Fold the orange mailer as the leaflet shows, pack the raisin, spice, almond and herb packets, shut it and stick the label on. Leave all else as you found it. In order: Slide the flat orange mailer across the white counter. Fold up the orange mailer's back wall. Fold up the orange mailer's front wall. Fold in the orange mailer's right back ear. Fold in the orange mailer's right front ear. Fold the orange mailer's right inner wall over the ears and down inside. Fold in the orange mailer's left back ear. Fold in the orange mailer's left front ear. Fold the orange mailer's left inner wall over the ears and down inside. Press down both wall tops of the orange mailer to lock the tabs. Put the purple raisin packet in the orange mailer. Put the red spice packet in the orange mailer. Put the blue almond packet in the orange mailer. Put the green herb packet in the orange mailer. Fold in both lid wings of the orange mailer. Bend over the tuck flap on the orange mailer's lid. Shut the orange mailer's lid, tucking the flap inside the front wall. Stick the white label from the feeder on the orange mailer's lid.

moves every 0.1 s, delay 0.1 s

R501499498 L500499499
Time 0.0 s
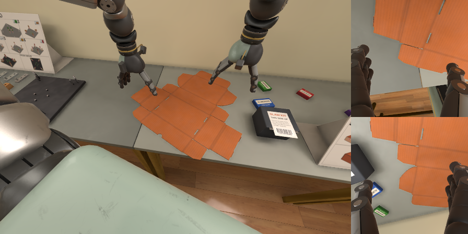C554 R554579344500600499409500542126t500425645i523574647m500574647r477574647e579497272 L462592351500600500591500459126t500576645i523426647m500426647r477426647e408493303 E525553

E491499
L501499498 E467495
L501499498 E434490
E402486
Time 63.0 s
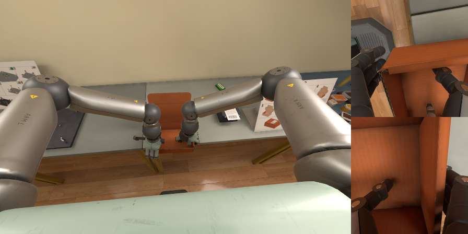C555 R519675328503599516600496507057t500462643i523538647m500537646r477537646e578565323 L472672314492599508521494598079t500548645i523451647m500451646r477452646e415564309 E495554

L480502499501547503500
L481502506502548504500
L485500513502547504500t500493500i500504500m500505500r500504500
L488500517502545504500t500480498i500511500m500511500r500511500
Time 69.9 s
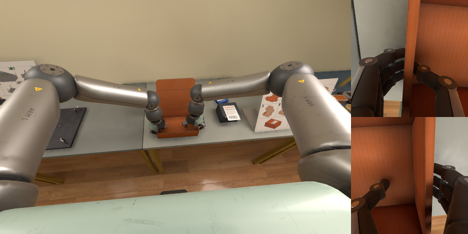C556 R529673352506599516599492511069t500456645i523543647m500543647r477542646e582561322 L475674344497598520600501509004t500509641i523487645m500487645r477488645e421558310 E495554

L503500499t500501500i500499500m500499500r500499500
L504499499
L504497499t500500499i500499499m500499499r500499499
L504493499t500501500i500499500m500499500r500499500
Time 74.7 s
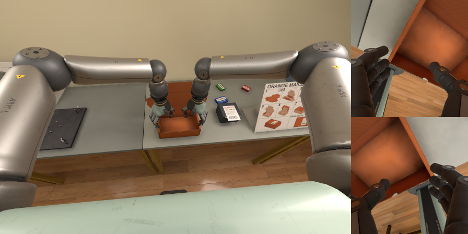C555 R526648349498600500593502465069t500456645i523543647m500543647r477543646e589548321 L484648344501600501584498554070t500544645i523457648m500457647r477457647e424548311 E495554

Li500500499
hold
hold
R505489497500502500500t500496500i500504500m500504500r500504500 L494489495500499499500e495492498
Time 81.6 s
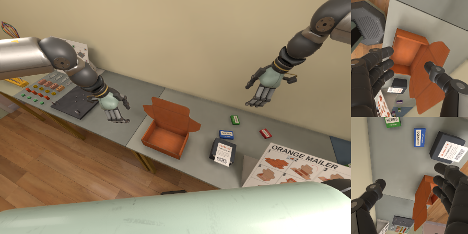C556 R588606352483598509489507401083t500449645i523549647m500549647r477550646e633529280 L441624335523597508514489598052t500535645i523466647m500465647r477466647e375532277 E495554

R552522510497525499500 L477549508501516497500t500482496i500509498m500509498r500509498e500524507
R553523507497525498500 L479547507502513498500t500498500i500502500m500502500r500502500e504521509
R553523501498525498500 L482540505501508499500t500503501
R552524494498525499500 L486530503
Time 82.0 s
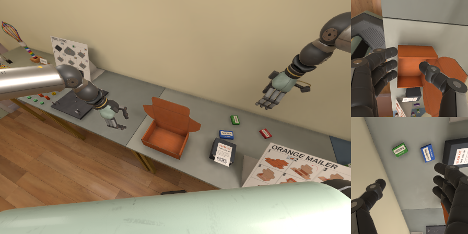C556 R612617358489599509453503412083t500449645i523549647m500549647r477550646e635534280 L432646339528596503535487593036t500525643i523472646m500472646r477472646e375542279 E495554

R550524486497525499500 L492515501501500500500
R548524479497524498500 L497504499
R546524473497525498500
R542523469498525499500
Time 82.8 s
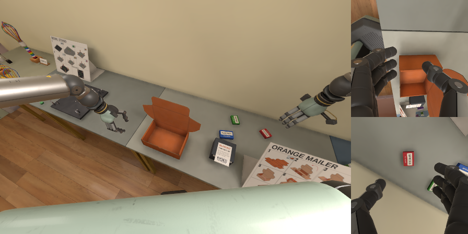C555 R652639339497600505405499469083t500449645i523549647m500549647r477550646e643548265 L428654340529596503537486592043t500531645i523470647m500470647r477470647e375546281 E495554

R529520454497524499500
R529520454497523499500
R528520454498515499500e504508476
R528519456
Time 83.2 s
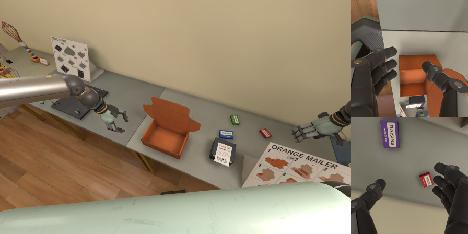C555 R666648319499600501400499506083t500449645i523549647m500549647r477550646e646555251 L428654340529596503537486592043t500531645i523470647m500470647r477470647e375546281 E495554

R524516462
R517512471
R509506485e501494497 Le501500500
R502501496
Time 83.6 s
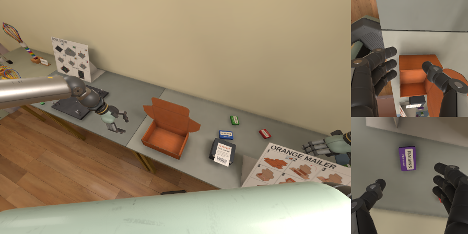C555 R677657303500600500401500511083t500449645i523549647m500549647r477550646e647560241 L428656340529596503537486592043t500531645i523470647m500470647r477470647e375546282 E495554

R498499499499500500500
hold
hold
hold
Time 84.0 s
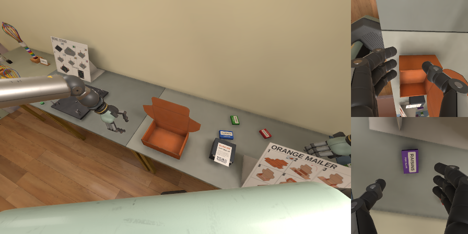C555 R678657302500600500401500511083t500449645i523549647m500549647r477550646e647557242 L428655340529596503537486592043t500531645i523470647m500470647r477470647e375546281 E495554

hold
R498498499
hold
R499498499
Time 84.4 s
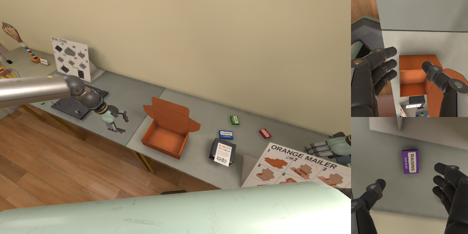C555 R678657302500600500401500511083t500449645i523549647m500549647r477550646e647557242 L428655340529596503537486592043t500531645i523470647m500470647r477470647e375546281 E495554

R499498499
hold
hold
R498519503500501500500t500506500i500497500m500498500r500496500
R498540506t500509500i500494500m500494500r500493500
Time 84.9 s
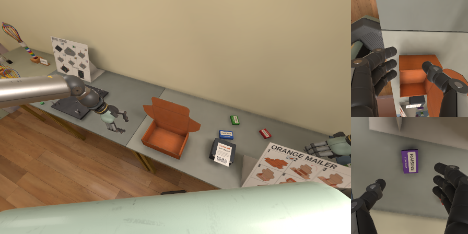C555 R678657302500600500401500511083t500449645i523549647m500549647r477550646e647557242 L428655340529596503537486592043t500531645i523470647m500470647r477470647e375546281 E495554

R498548505t500512500i500490500m500491500r500490500
R498547502i500489500m500489500r500489500
R498542499t500506500i500489500m500489500r500488500e494511525
R499534497t500506500i500489500m500488500r500488500e494514519
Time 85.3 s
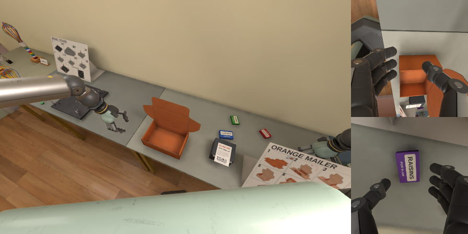C555 R677677304500600499401500512065t500459645i523540647m500541647r477540646e646557255 L428655340529596503537486592043t500531645i523470647m500470647r477470647e375546281 E495554

R499522497t500508500i500494500m500489500r500495500
R498511498t500510500i500495500m500495500r500495500
Rt500505500i500495500m500496500r500496500
R499500499t500502499i500498499m500497499r500499500
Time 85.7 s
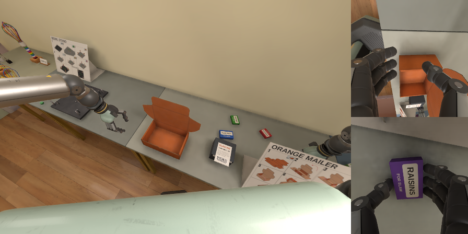C555 R677687304500600499401500512047t500465645i523531647m500530647r477531647e644561261 L427654340529596503537486592043t500531645i523470647m500470647r477470647e375545281 E495554

Rt500505498i500498499m500495498r500497499
Rt500509498i500497499m500494498r500496499
Rm500495499
Ri500496499m500494499
hold
R499496499r500496499
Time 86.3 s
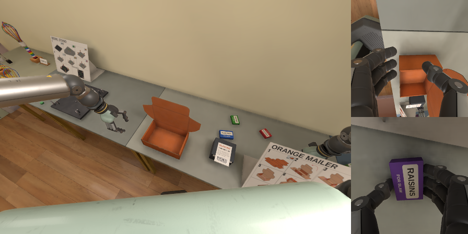C555 R677687304500600500401500512046t500466645i523529646m500529646r477529646e644561261 L428654340529596503537486592043t500531645i523470647m500470647r477470647e375545281 E495554

R498480500
R494464502 L499499499
R479461510
R463465520
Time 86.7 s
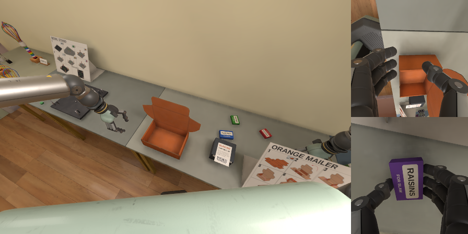C555 R675677305500600500401500512045t500466645i523529646m500529646r477529646e645558255 L427654340529596503537486592043t500531645i523470647m500470647r477470647e375545281 E495554

R454472526500498500500
R450477528500495500500
R450480528500490500500
R449481529500486500500
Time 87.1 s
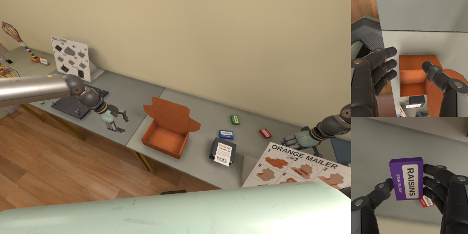C555 R655666317500600500400500506045t500466645i523529646m500529646r477529646e646556253 L428654340529596503537486592043t500531645i523470647m500470647r477470647e375545281 E495554

R449483528500485500500
R448483527500485501500
R446484525500485501500
R444485522500485500500e490495533
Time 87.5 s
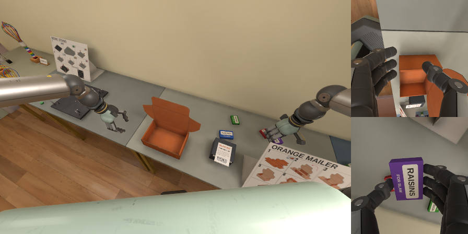C555 R632659329500600500401500483045t500466645i523529646m500529646r477529646e644556262 L428654340529596503537486592043t500531645i523470647m500470647r477470647e375545281 E495554

R443486517500485500500e489493533 Le501503501
R442486512500485500500
R442487504500485500500
R441488498500485501500
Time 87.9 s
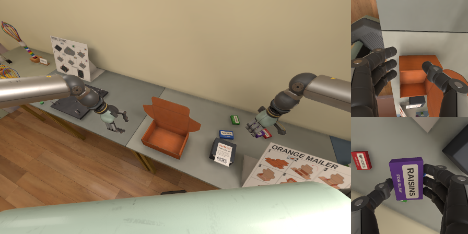C556 R607653335501600500408501461045t500466645i523529646m500529646r477529646e640553274 L428655340529596503537486592043t500531645i523470647m500470647r477470647e375546280 E495554

R441491490500485501500
R442492484500485500500
R444495475500485500500e486497525
R447497470500485500500e485494524
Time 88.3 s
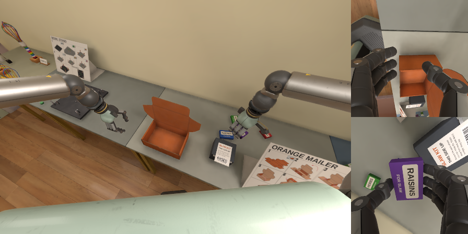C555 R582649330501600500420501441045t500466645i523529646m500529646r477529646e634553284 L428654340529596503537486592043t500531645i523470647m500470647r477470647e375546281 E495554

R448498466500484501500e481492527 Le502501502
R450499466499485501500e475494530
R448500469499485500500e467498537
R444501474500485500500e457494543
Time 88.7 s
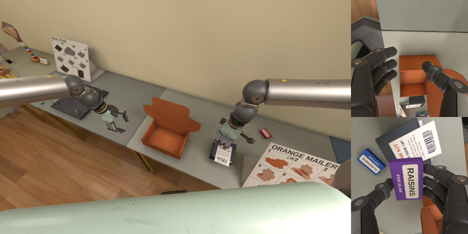C555 R560649316500600500435500424045t500466645i523529646m500529646r477529646e626550296 L428655340529596503537486592043t500531645i523470647m500470647r477470647e375546281 E495554

R441501482500484501500e447492544
R441502489499485501500e441498540
R440503497499487500500e440505535
R440503504500489501500e439504528
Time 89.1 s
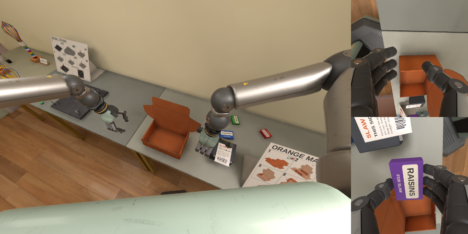C556 R535650309501600500455500411045t500466645i523529646m500529646r477529646e603548314 L428655340529596503537486592043t500531645i523470647m500470647r477470647e376546281 E495554

R442504512500493501500
R444504519
R448506523
R449506527
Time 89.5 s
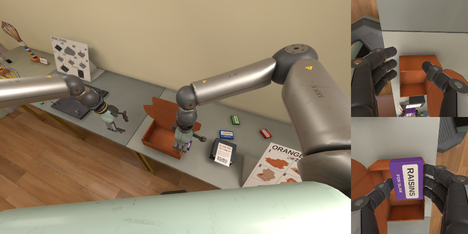C556 R509653316501600499463500407045t500466645i523529646m500529646r477529646e577551324 L428655340529596503537486592043t500531645i523470647m500470647r477470647e376546280 E495554

R450509528
R450512528
R454519526
R460527524e452517493
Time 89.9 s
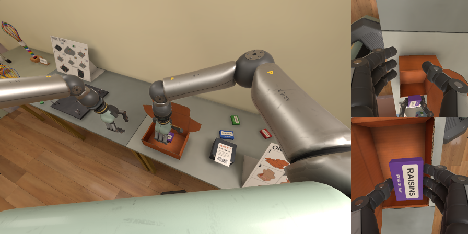C556 R486658328501600499463500407045t500466645i523529646m500529646r477529646e555555325 L428655340529596503537486592043t500531645i523470647m500470647r477470647e376546280 E495554

R473538519e462524491
R488546512e477534490
R500545507
R504537504
